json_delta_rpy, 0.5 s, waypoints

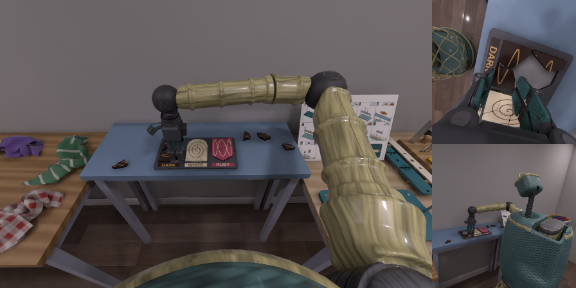R 647 -13 57, 0 1 -100, 97 -26 0, 46. Head -16 44. Camera 129 -23 570, 69 -20 -69, -28 -96 0

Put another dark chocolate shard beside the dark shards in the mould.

{"arm": {"position": {"x": 0.7, "y": 0.3, "z": -7.3}, "grip": 0.38}}
